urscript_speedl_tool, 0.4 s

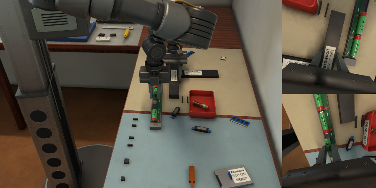R 24 715 921, 0 100 0, 100 0 -7, 17. L 116 760 1098, -3 95 -31, -100 0 9, 41. Base. Camera 779, -3 61 79, 100 4 0

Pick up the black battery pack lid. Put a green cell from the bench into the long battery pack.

speedl(in_tool([0.004, -0.002, 0.033, -0.02, -0.01, 0.01]), a=5) # right
rq_move(255) # right
speedl(in_tool([-0.001, -0.001, 0.000, 0.00, 0.00, 0.00]), a=5) # left
rq_move(168) # left
set_base([0.000, 0.000, 0.000])
